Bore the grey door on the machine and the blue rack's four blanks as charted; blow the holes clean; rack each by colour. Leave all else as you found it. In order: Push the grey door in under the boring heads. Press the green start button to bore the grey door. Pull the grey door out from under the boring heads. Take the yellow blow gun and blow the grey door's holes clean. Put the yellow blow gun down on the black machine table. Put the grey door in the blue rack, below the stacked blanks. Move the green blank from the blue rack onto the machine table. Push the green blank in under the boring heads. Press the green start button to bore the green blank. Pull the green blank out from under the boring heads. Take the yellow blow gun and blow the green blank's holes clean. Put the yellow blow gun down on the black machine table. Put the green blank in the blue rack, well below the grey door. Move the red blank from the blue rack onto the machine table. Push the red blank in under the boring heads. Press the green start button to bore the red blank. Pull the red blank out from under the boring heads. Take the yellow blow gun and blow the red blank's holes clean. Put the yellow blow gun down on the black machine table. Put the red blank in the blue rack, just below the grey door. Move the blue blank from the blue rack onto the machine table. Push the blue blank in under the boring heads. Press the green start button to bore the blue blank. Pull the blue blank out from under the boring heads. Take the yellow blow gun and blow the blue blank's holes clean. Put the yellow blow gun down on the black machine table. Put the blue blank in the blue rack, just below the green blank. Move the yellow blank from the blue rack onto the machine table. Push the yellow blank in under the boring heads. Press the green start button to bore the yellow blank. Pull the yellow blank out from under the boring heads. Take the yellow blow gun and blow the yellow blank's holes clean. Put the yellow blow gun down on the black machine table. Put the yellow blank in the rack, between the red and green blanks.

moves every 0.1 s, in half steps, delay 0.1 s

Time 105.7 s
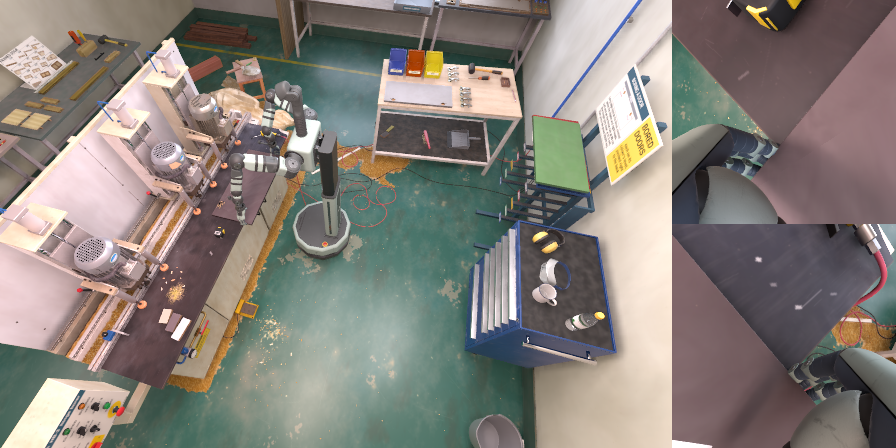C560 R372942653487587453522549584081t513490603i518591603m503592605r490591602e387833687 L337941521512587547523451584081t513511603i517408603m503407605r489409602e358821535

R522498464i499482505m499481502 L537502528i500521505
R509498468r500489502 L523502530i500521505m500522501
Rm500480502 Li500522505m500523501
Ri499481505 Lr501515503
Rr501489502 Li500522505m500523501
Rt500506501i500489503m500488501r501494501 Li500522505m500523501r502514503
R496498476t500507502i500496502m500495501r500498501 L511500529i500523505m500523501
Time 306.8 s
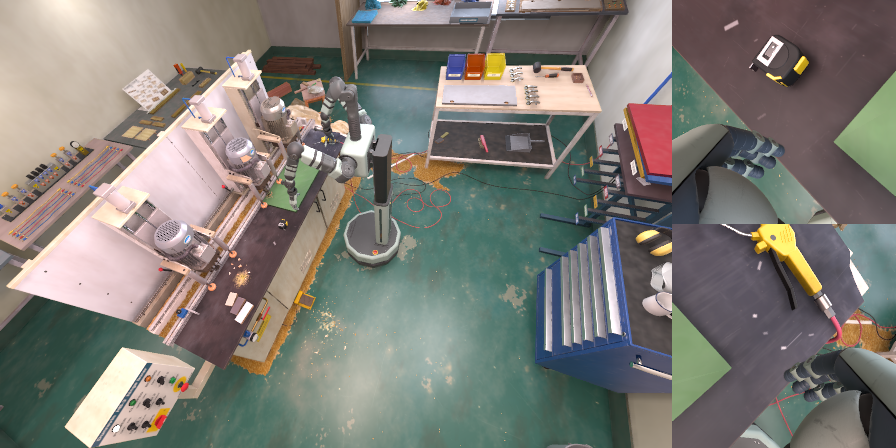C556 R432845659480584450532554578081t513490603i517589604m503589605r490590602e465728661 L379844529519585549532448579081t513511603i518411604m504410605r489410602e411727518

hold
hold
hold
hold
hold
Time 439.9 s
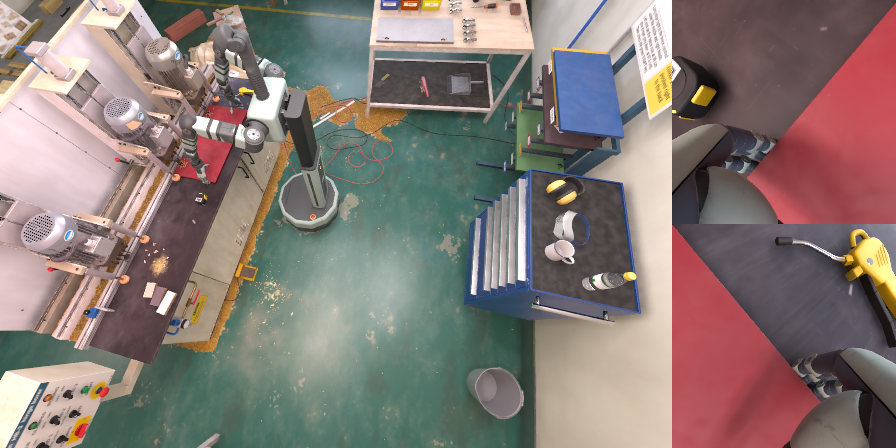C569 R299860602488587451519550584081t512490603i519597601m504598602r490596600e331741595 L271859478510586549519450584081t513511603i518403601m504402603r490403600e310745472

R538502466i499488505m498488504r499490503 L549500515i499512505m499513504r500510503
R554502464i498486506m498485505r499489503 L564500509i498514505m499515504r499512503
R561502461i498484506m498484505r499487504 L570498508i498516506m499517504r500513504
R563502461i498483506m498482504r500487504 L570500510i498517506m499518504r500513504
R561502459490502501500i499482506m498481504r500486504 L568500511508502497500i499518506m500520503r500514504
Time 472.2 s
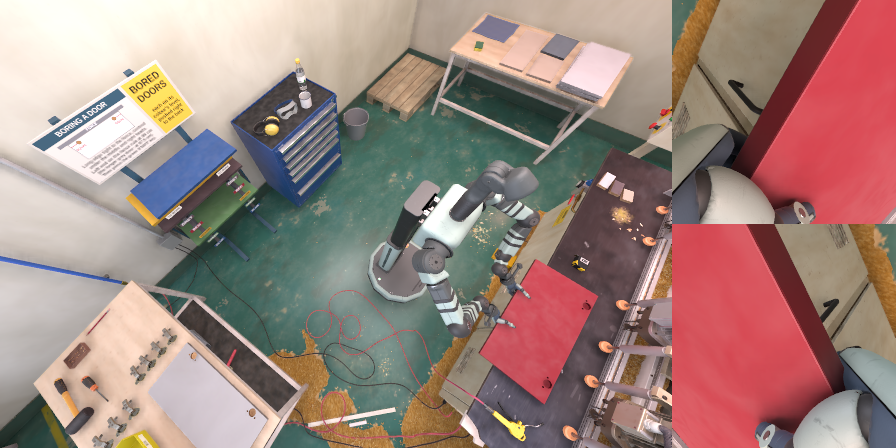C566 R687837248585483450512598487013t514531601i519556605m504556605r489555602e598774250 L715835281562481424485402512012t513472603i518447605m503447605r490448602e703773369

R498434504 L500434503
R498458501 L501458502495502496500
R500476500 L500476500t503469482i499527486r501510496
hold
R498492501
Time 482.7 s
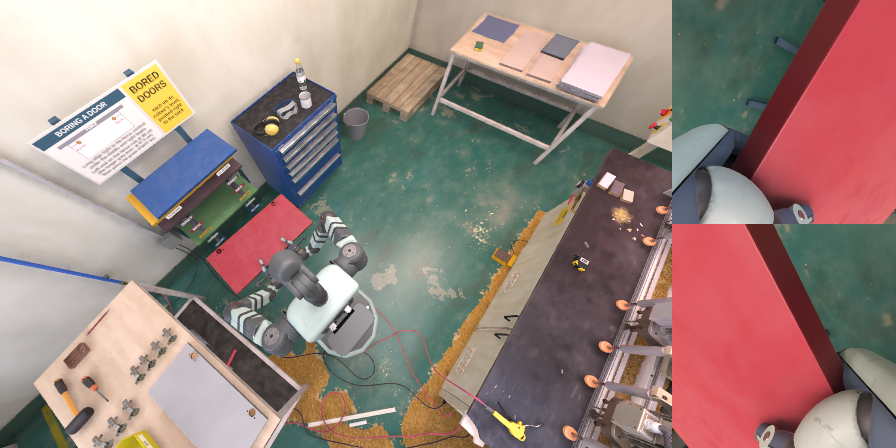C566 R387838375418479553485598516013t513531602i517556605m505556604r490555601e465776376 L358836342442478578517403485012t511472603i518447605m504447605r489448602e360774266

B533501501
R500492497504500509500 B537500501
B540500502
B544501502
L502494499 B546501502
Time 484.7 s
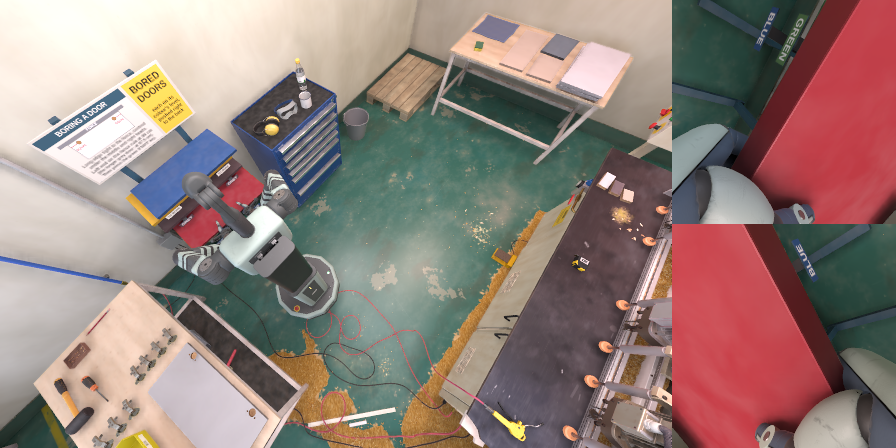C566 R305838443417479551485598515013t513531602i517556605m505556604r490555601e385776445 L277836409440478577517403486012t512472603i518447605m504447605r490448601e283774332

B533500502
B529501501
B523501501
B519500500
B514500500
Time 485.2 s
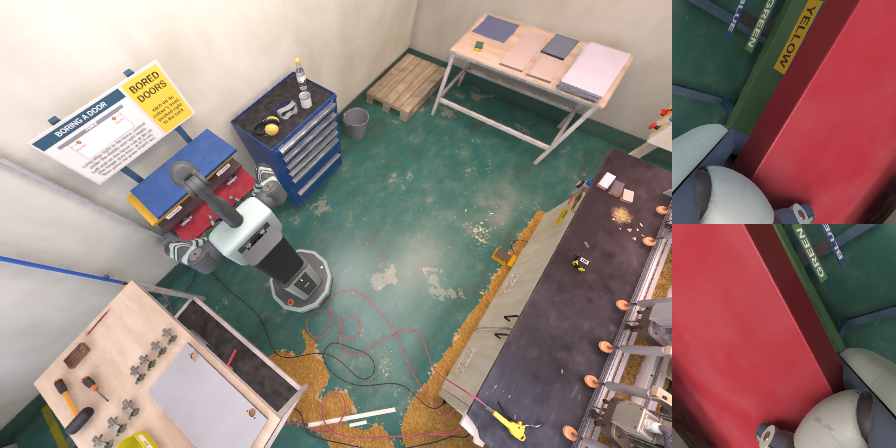C566 R292838453416479551485598515013t513531602i517556605m505556604r490555601e371776456 L263836420439478576517403486012t512472603i518447605m504447605r490448601e270774342

B508500500
hold
hold
hold
hold
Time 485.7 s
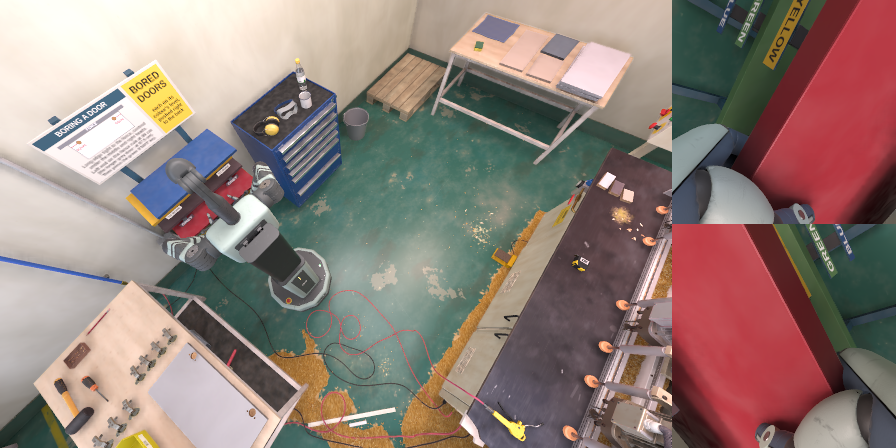C566 R289838455416479551485598515013t513531602i517556605m505556604r490555601e368776459 L261836422439478576518403486012t512472603i518447605m504447605r490448601e267774345

hold
R497496502501500502500 L497496500500500500500
R492496503 L491496501
R481498508503498508500 L482498506
R472500515 L474500511505498504500
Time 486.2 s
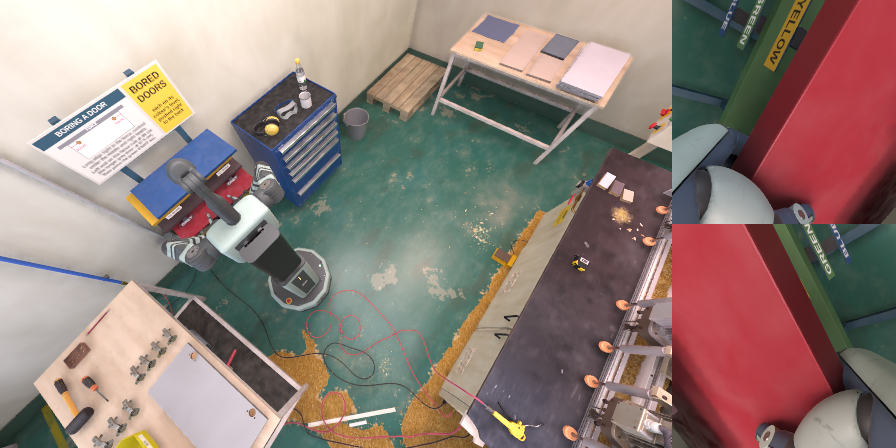C566 R288838456416482551487598514013t513531602i517556605m505556604r490555601e369776459 L260836422439480577516402488012t512472603i518447605m504447605r490448601e266774343

R462502522 L465502520
R458502530503498508500 L461504528
R457502536 L457504533504500502500
R458502537 L457504536
R463500534 L460502533t504471486i498528485r501508497
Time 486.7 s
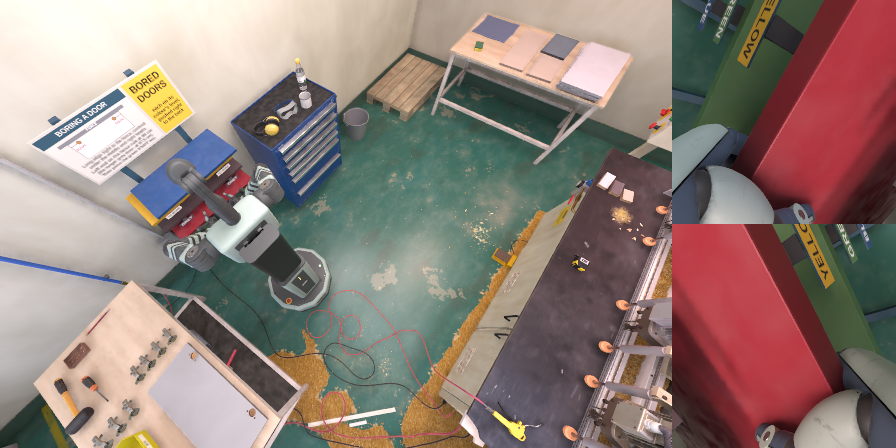C566 R277841463415482550487598514013t513531602i517556605m505556604r490555601e367778457 L249839429438480576517402488012t512472603i518447605m504447605r490448601e267776343

R469498529 L467500526
R476496522 L474498519
R483494517 L480496514
R488494514 L485494510
R489496513 L487494509504500502500
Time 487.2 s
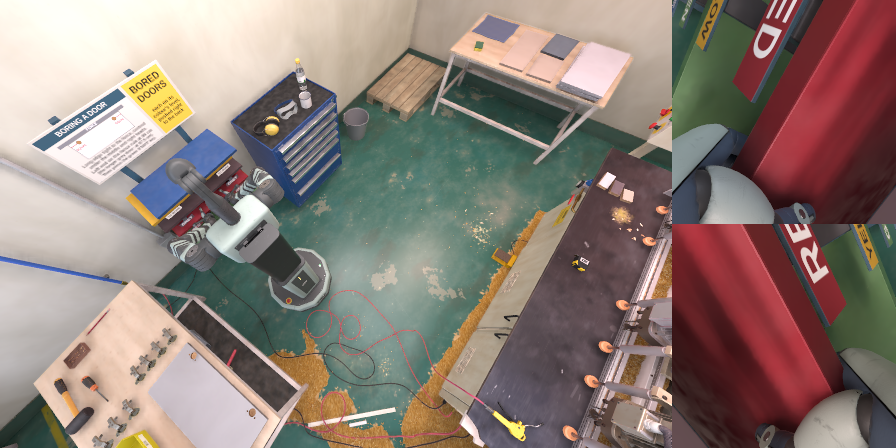C566 R268844470415482550487598514013t513531602i517556605m505556604r490555601e363780453 L240842437438480576516402488012t513472603i518447605m504447605r490448601e270778347

R491496511502498506500 L489492508502500499500
R496496508501498504500 L492492506499500498500
R496496508501500504500t502521490i499472486m499485493r501492497 L493492505499500498500
R495496506500500503500 L493492505500500497500
L493492505
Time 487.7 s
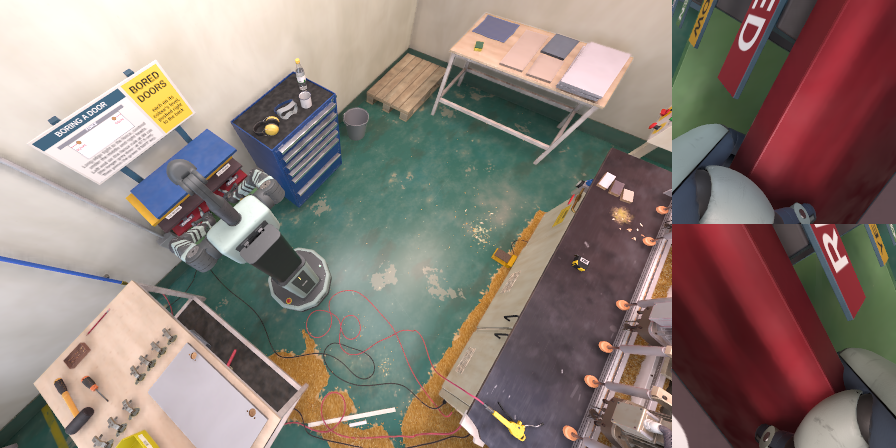C566 R266844472415485550490599512012t513530602i518555605m504555604r490554601e361780452 L239843439438484577514401491012t513472603i518448605m504448605r490449601e271778348

Rm501487494
hold
hold
R499498506502500506500t501511496i499486495m500493498r501496499 L495494503t501484494i499515494m500507497r500503499
R499498506501500504500t499500500i499500500m499500500r500499500 L497492502501498502500t500501500i500501500m500501500r500501500
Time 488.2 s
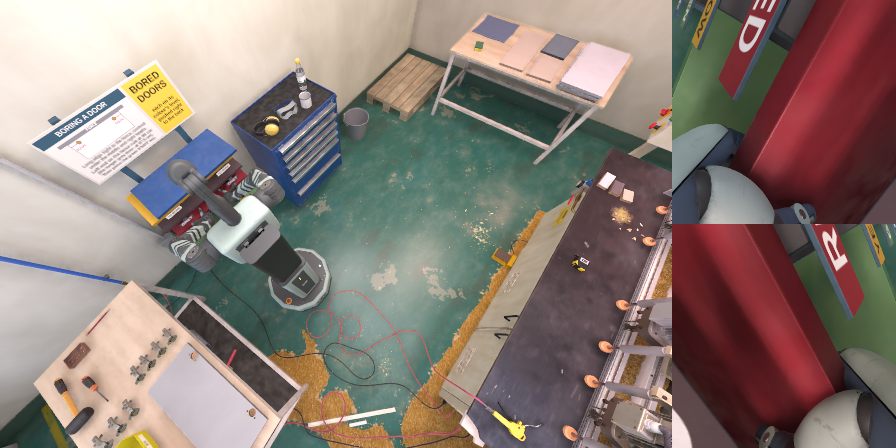C566 R266845472414487550491599511012t513530602i518555605m503555604r490554600e361779452 L239843439438486577512401491012t513472603i518448605m504448605r490449601e270778348

R501496504501500504500t500499500i500501500r500501500 L498492501i500499500m500499500r500499500
R504496502500500503500m500501500 L500492500500500500500
R504498499500500500500i501500500r500501500 L503494498499500498500t500501500i500501499m500500499r500500499
R506498498t500499500m500500499 L507494495498500497500i500501499r500500499
R508496497499498498500t500495500i500504500m500504500r500505500 L508496494t500506500i500497499m500497499r500496500
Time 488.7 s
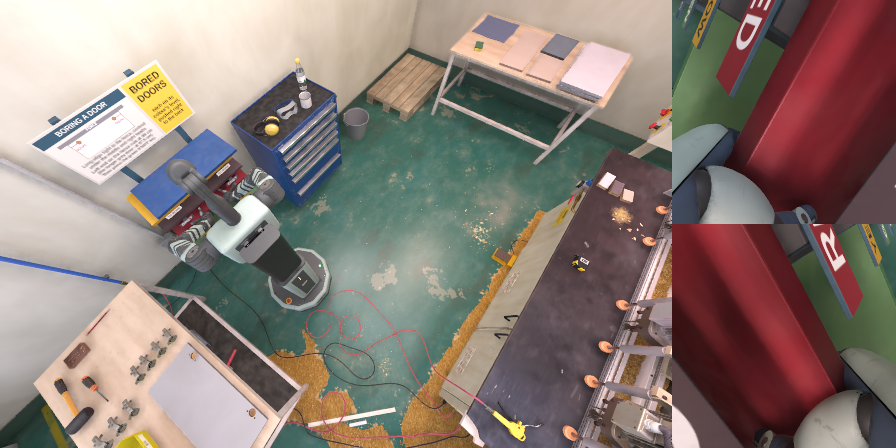C566 R266844472415488551492599509017t512528602i518558605m502557604r490557601e362779452 L238843439437488576511401493017t513474603i518444605m504444605r490446601e270778347

R510498493497498495500t500487502i499509500m501509501r500510501 L510496493498502497500t500509501i500493500m500492500r500491501
R513498491t500485502i499510500m501510501 L513498488t500510501i499490500m500489500r500489501
R518500487499498496500t500491502i499504500m501505501r499505501 L518500484498500497500t500507501i499493501m500493501r500492501
R527502476i500499500m500500501r499500500 L527500479498500497500i500498500m499498500r500497500
R537502466498500497500m500498500 L535498470t500502500i500501500
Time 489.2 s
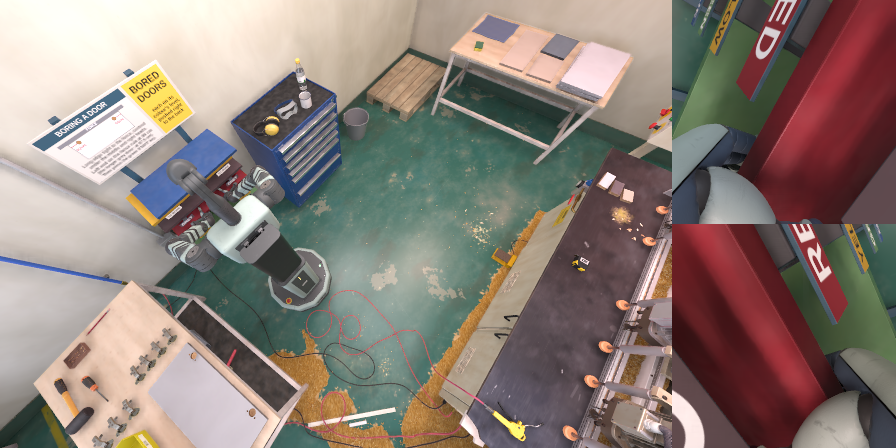C566 R268844471414491551493600507040t512514604i518567605m503567605r490566602e363778454 L241842437437491577508400494037t512484604i518434605m504434605r490435602e268776345

R547502462r500499500 L544500461
R550500457 L550500457m500501500
R550500457 L550498457
R545500460 L547498462
R535500470 L533500471
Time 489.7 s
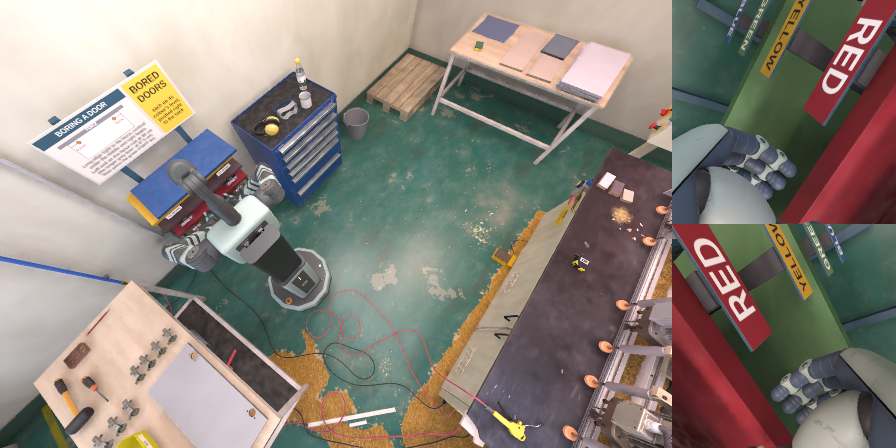C566 R280844461414493551495600506038t512514605i518565605m503565605r489565602e369777458 L252842427437492577507400495038t512486604i518435605m503435605r490435602e266776339

R522500482 L522500482
R511500492 L510498490
R505498497
L502498499
hold
hold
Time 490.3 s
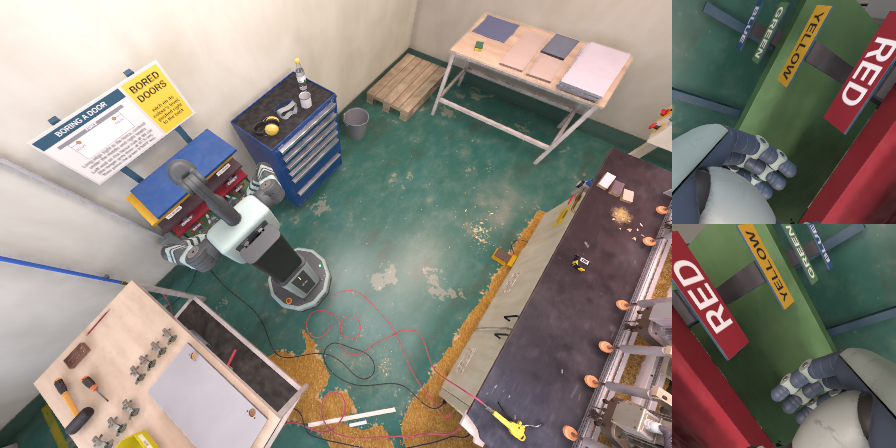C566 R285845456414493551495600506038t512514605i518565605m503565605r489565602e371777459 L257843422437492577507400495038t512486604i518435605m503435605r490435602e265775338

hold
hold
L504498499
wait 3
R511494502500498500500t500497500i500504500m500503500r500504500 L500494490500502500500t500504500i500497500m500496500r500497500
R521490505500494500500t500493500i500507500m500507500r500507500 L497490478500504500500t500508500i500493500m500493500r500493500
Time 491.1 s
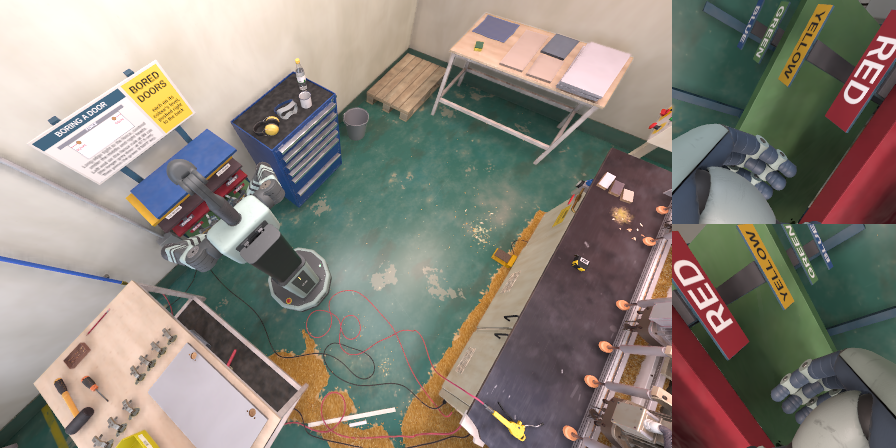C566 R285844456414493551495600506039t512514605i518565605m503565605r489565602e371777459 L257842422437492577507400495038t512486604i518435605m503435605r490434602e265775338

R535484512500492500500t500490500i500510500m500510500r500510500 L493482463500508500500t500510500i500490500m500490500r500490500
R549476517500490500500t500489500i500511500m500511500r500511500 L491476450500512500500t500511500i500489500m500489500r500489500
R556470519501486502500t500489500i500511500m500511500r500511500 L489470444500514500500t500511500i500489500m500489500r500489500
R559464524500484500500t500489499i500511500m500511500r500510500 L487464440497514500500t500512500i500489500m500489500r500489500
R556448534499484496500t501489498i500510499m500511500r500508500 L484448447494516499500t501511499i500490499m500489500r500492500e476436436
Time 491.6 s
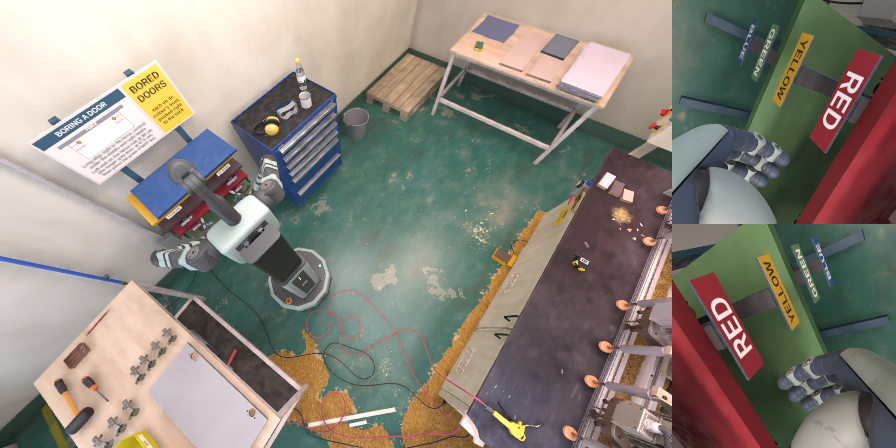C566 R297839460409493542495600505069t512499605i518581605m503580605r489581602e380770466 L255837411445492583506400495069t512501604i518419606m503420605r490419602e260768329

R552430542499482491500i500506499m500508500r500507500 L480432455492518496500r500494500e480420428
R548412550498478487500i500503499r500505500 L474414464488520494500i500497499r500495500e487404420
R547400555497478485500t500498500 L471400469485520493500
R546394558496478483500 L471394469484520492500t500501500
R546392561494478482500 L471392469484520492500
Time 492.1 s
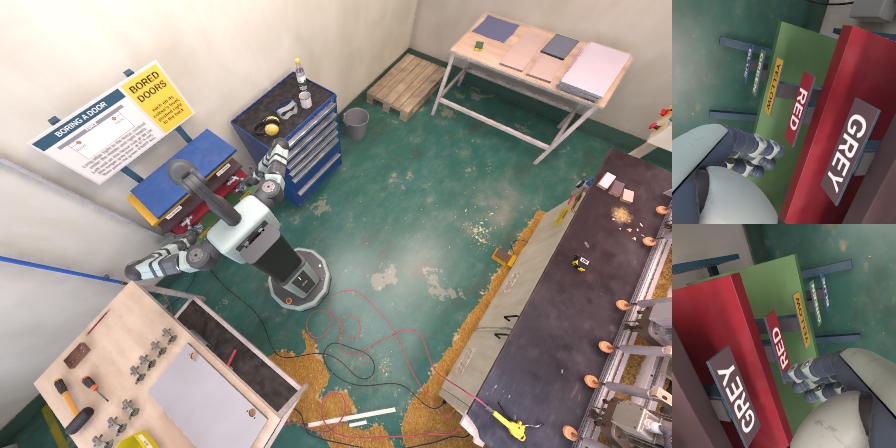C566 R310817473403503524504600502081t513489603i518589604m503590605r489590602e404748474 L249815400460503592502400504081t513510603i518411604m503411605r490410602e257745308

R546392561496478481500 L469392470483520493500
R544392562496478481500 L467392472483520493500
R543392563497478482500 L466394473483520493500
R539394565497478482500 L461394473483520493500
R532404566499472481500 L457404474481526494500
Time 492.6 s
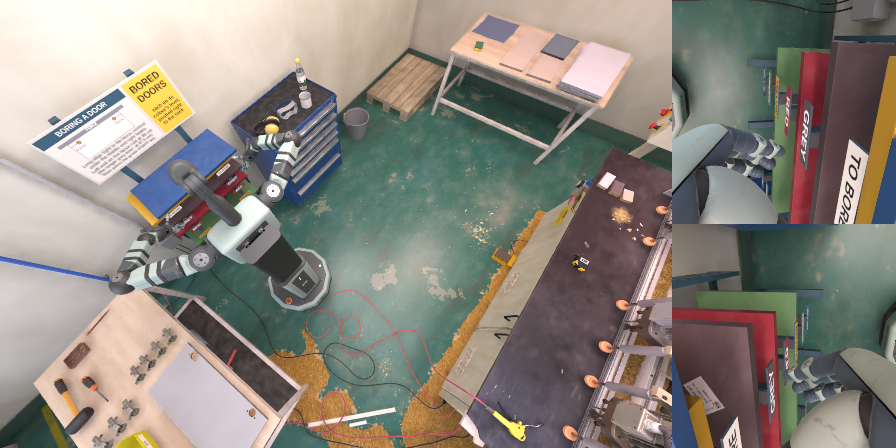C566 R321789488402520503520598501081t513490603i518589604m503590605r489590602e424731469 L241787392480521596497402521081t513510603i518411604m503411605r490409602e263727291

R524408569502468479500 L448410476480532497500
R513420570504464478500 L440422481479536498500
R502434568504464478500 L435436488479536498500
R482454564503472483500 L435456505483528500500
R464472560503480490500 L435472522488520501500
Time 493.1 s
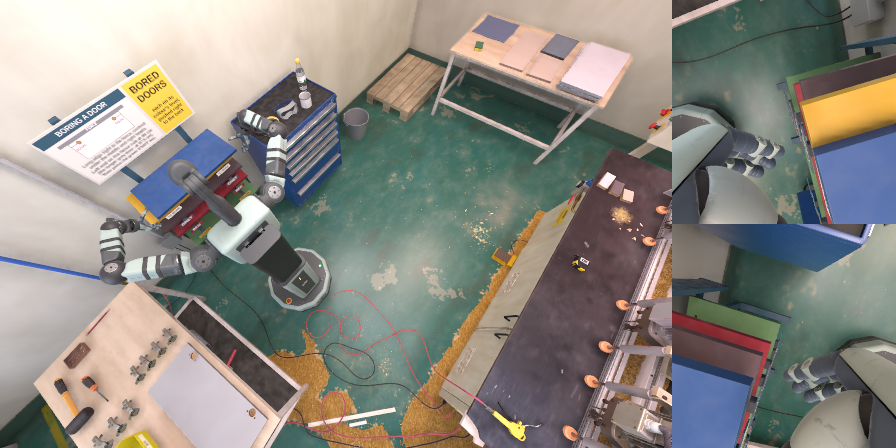C566 R326769506412539474537592511081t513490603i518589604m503590605r489590602e410715467 L227767387509539592504408539081t513510603i518411604m503411605r490409602e266713298

R452488554502488496500 L438490537
R448500547 L445502544500504500500
R457504533 L458506535
R472502520 L476504522
R490498507 L491498509501498502500
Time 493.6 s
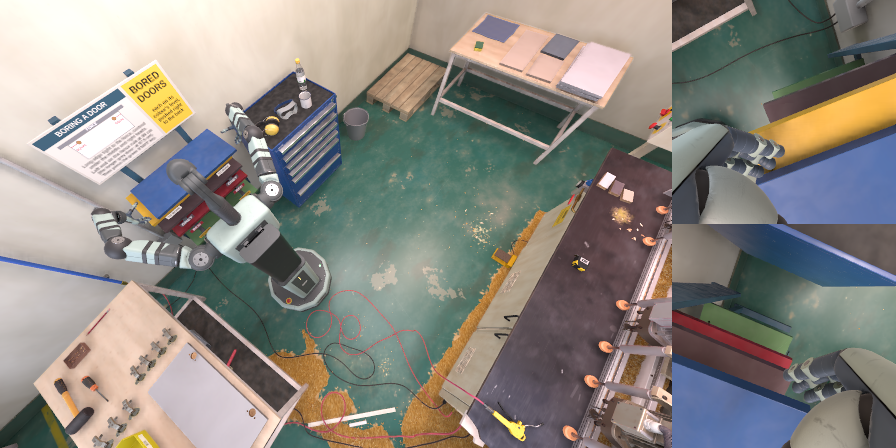C566 R313768519415542468540591514081t513490603i518589604m503590605r489590602e379717466 L212767397516543589507410542081t513510603i518411604m503411605r490409602e264710322

hold
hold
hold
hold
hold
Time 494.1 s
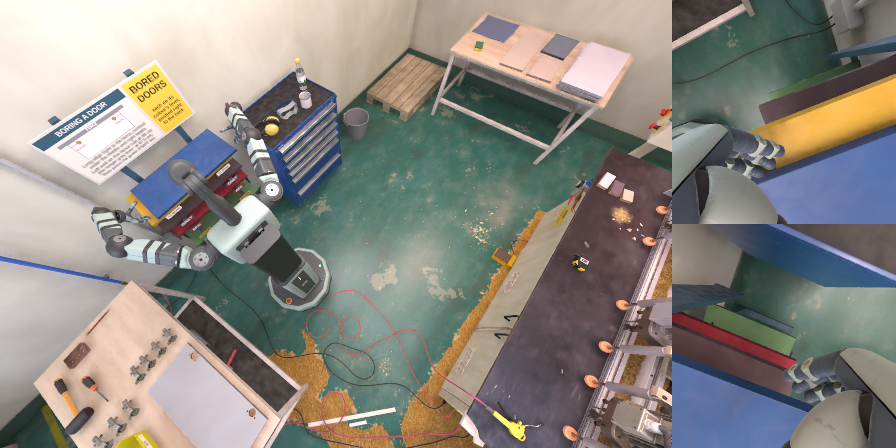C566 R312768520415542468539591514081t513490603i518589604m503590605r489590602e376719465 L211766398515542589507409542081t513510603i518411604m503411605r490409602e264711325

R502500496 L500502497
R504500495
hold
hold
hold
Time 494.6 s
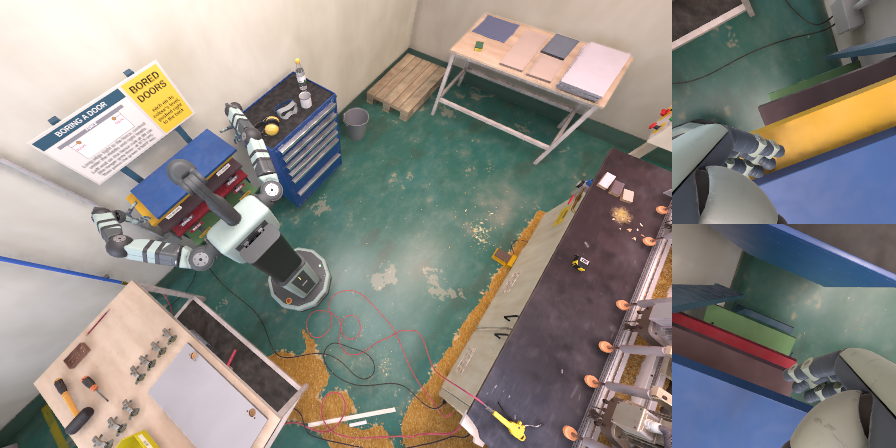C566 R312768520415542468539591514081t513490603i518589604m503590605r489590602e376719466 L211767398515542589507409542081t513510603i518411604m503411605r490409602e263711325

hold
R501506494 L503506500
R500512493502500499500 L507512503
R499518488 L511516505
R494520485 L513520508
R492514481 L517516513
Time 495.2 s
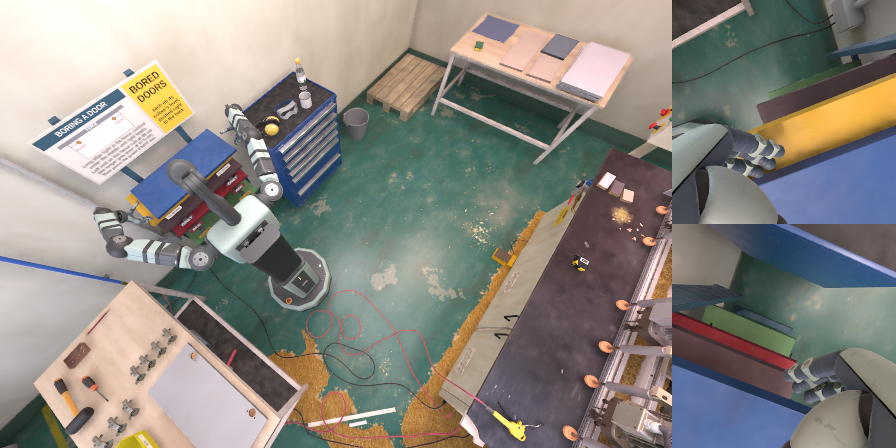C566 R312771519415542469540591515081t513490603i518589604m503590605r489590602e377719466 L212769399515542589507409542081t513510603i518411604m503411605r490409602e263712324

R488508477 L517508517
R485502476 L520502518
R485500476 L524500520
R490498475 L527498520r498504501
R493500473 L530496521r497506502
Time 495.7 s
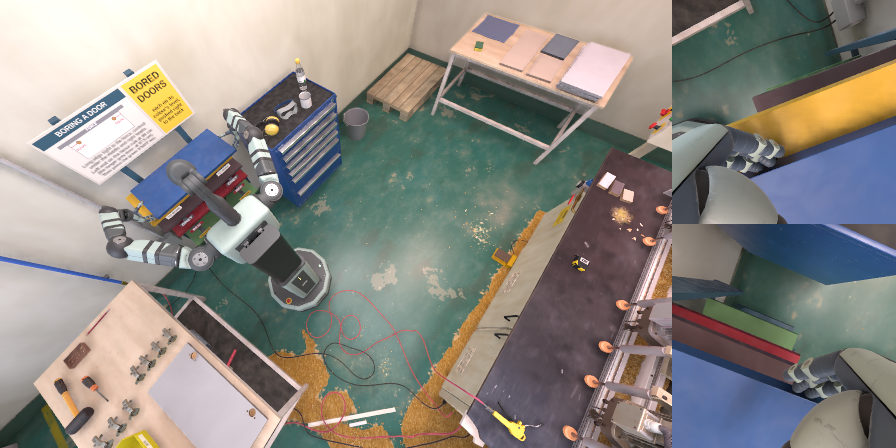C566 R308773514415543469540590516081t513490603i518589604m504591605r492594601e379718466 L215772402514543589508410543081t513510603i518411604m505408604r493405600e263713325

R498500470496500501500m498497501r497493502 L534496513m497505502r495509503
R506498467m497495502r496491503 L537496503m497507502r493511504
R516498457m497493502r495489504 L543496491m494509503r492514505
R523496449m496491502r493487505 L547494484m494511503r491515506
R528494443m495489502r492486506 L550494477505502494500m493512503r491517506
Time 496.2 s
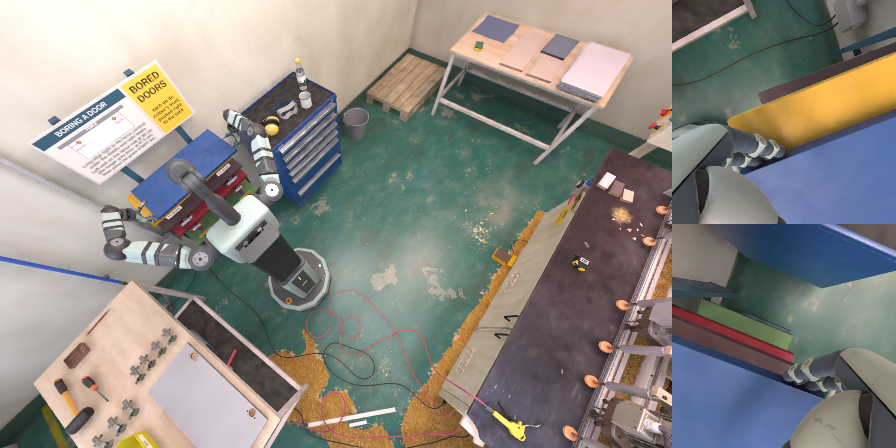C566 R311774510416545470542589518081t513490603i518589604m508596604r496597599e387715467 L219772401514545588510411544081t513510603i518411604m508404604r495402598e263711320

R527494441m494488502r492484506 L551494476m494513503r491518506
R527496441m492485503r494488504e553514509 L549496475m494513502r492519505
R527498444491502504500m491482504r500502499 L542498473m493516503r500499500
R528500453i496494502m498497501r501507498 L533500471504500495500m497508501r503492498
R529502465m501505500 L528502470m501496500r503491498
